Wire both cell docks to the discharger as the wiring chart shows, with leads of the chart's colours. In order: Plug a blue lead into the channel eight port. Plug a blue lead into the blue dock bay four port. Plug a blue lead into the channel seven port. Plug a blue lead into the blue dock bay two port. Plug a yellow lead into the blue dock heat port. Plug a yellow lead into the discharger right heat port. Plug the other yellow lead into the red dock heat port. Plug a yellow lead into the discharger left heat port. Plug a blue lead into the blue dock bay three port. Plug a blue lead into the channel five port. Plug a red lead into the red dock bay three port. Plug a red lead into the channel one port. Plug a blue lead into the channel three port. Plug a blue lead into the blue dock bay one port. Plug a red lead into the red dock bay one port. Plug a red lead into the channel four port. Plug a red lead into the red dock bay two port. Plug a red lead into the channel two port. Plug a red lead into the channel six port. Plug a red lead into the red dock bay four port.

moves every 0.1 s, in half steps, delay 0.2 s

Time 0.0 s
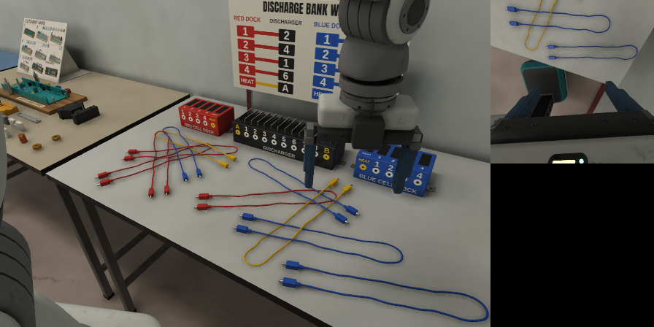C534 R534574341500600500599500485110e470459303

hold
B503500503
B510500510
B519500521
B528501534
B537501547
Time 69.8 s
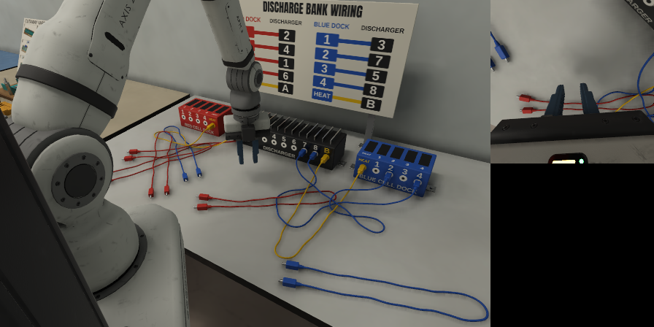C534 R497622426500600500598500521026e475480388

R525504389498446499500
R525504389500446500500
R528504388500446500500
R528506388500446500500
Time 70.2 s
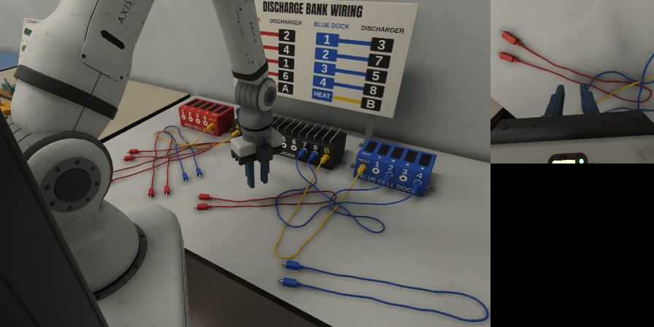C534 R502623403500600500583500555026e482476377

R525506389500446500500
R526506387498446499500
R528506388498446499500
R528504388500448500500
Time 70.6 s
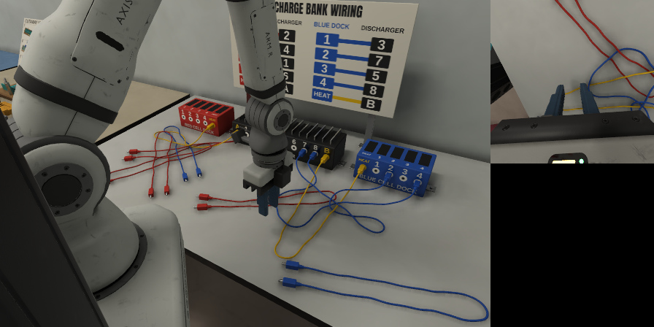C534 R507624380499600500557500582026e490475365

R526504392500458500500
R524504398500470500500
R518504420498484499500
R514502443498492499500
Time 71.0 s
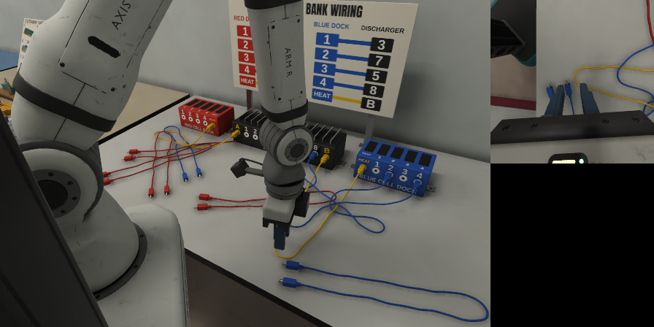C534 R512625358500600500528500596026e497474350

R508502472
hold
R503500499
hold
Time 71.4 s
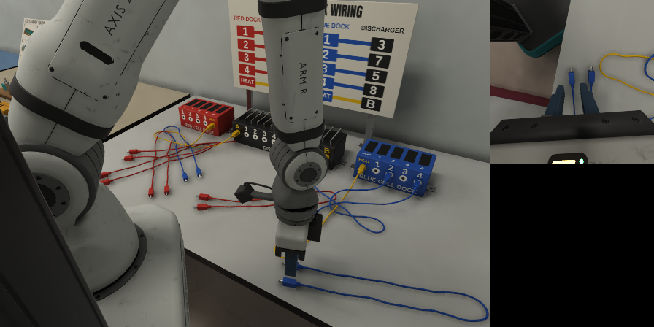C534 R515626348500600500522500597026e499475345

hold
hold
R499514502500502500500
R499530502
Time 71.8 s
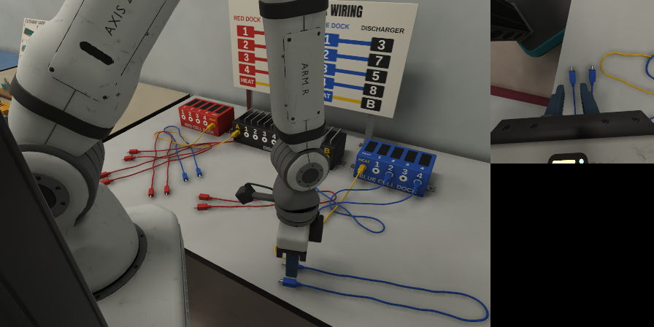C534 R515625348500600500522500597026e499475345

R499546502500502500500
R499552502500502500500
R497546501
R500534500
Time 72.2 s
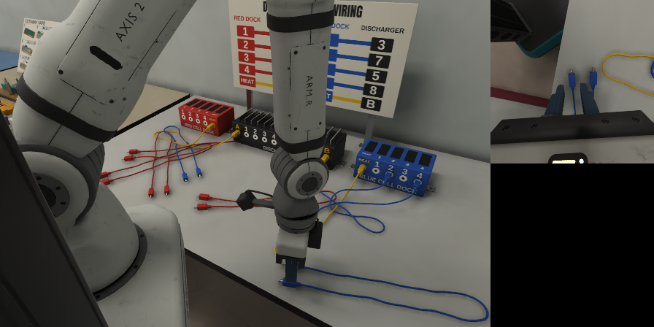C534 R515632349500600500524500597026e506482347

R500518500
hold
hold
R500498500500500500474
